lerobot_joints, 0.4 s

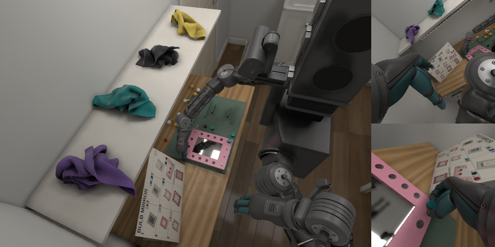R joints 67 16 -99 73 103 -42 -52, 485 66 57, 0 -1 -100, -12 99 -1, 27, tips 15 26 124, 24 68 125, 6 68 125, -10 40 66. L joints 112 133 -24 138 142 -114 23, 71 374 574, 0 0 -100, -100 0 0, 96, tips 15 12 123, 21 -106 124, 4 -106 125, -13 -107 122. Torso joints 661. Base. Camera 159 537 1250, 28 -47 -84, -93 -36 -11
{"right_j1.pos": 67.4, "right_j2.pos": 15.8, "right_j3.pos": -99.5, "right_j4.pos": 72.8, "right_j5.pos": 102.8, "right_j6.pos": -42.4, "right_j7.pos": -52.5, "right_grip.pos": 28, "right_thumb_x.pos": 15.0, "right_thumb_y.pos": 26.2, "right_thumb_z.pos": 124.4, "right_index_x.pos": 23.8, "right_index_y.pos": 67.9, "right_index_z.pos": 125.3, "right_middle_x.pos": 6.0, "right_middle_y.pos": 67.7, "right_middle_z.pos": 125.3, "right_ring_x.pos": -10.0, "right_ring_y.pos": 40.3, "right_ring_z.pos": 65.9, "left_j1.pos": 111.8, "left_j2.pos": 133.4, "left_j3.pos": -23.8, "left_j4.pos": 138.0, "left_j5.pos": 141.9, "left_j6.pos": -113.9, "left_j7.pos": 22.8, "left_grip.pos": 100, "left_thumb_x.pos": 15.1, "left_thumb_y.pos": 12.0, "left_thumb_z.pos": 123.1, "left_index_x.pos": 21.1, "left_index_y.pos": -105.7, "left_index_z.pos": 124.2, "left_middle_x.pos": 4.0, "left_middle_y.pos": -106.2, "left_middle_z.pos": 125.3, "left_ring_x.pos": -12.5, "left_ring_y.pos": -106.9, "left_ring_z.pos": 121.5, "t1.pos": 660.5, "forward.pos": 0.0, "left.pos": 0.0, "turn_left.pos": 0.0}

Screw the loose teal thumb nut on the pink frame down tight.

{"right_j1.pos": 62.9, "right_j2.pos": 0.0, "right_j3.pos": -87.7, "right_j4.pos": 45.1, "right_j5.pos": 106.6, "right_j6.pos": -77.0, "right_j7.pos": -101.6, "right_grip.pos": 28, "right_thumb_x.pos": 15.2, "right_thumb_y.pos": 26.2, "right_thumb_z.pos": 124.4, "right_index_x.pos": 23.8, "right_index_y.pos": 67.9, "right_index_z.pos": 125.3, "right_middle_x.pos": 6.0, "right_middle_y.pos": 67.6, "right_middle_z.pos": 125.3, "right_ring_x.pos": -10.0, "right_ring_y.pos": 40.3, "right_ring_z.pos": 66.0, "left_j1.pos": 111.9, "left_j2.pos": 133.5, "left_j3.pos": -23.9, "left_j4.pos": 138.1, "left_j5.pos": 142.0, "left_j6.pos": -113.9, "left_j7.pos": 22.8, "left_grip.pos": 100, "left_thumb_x.pos": 15.1, "left_thumb_y.pos": 12.0, "left_thumb_z.pos": 123.1, "left_index_x.pos": 21.1, "left_index_y.pos": -105.7, "left_index_z.pos": 124.2, "left_middle_x.pos": 4.0, "left_middle_y.pos": -106.2, "left_middle_z.pos": 125.3, "left_ring_x.pos": -12.5, "left_ring_y.pos": -106.9, "left_ring_z.pos": 121.5, "t1.pos": 660.8, "forward.pos": 0.0, "left.pos": 0.0, "turn_left.pos": 0.0}
